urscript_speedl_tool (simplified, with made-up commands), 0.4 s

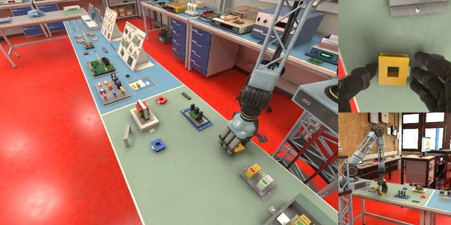R 285 627 450, -1 100 -1, -93 -1 -38, 64, tips 0 -45 176, 30 42 178, 0 42 178, -30 42 179. Base. Camera 653, -2 68 73, 100 3 0

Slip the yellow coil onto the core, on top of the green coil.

speedl(in_tool([0.000, 0.001, 0.006, 0.00, 0.00, 0.00]), a=5)
rq_move(172)
set_thumb([0.000, 0.011, 0.000])
set_index([0.000, -0.013, 0.000])
set_middle([0.000, -0.012, 0.000])
set_ring([0.000, -0.015, 0.000])
set_base([0.000, 0.000, 0.000])
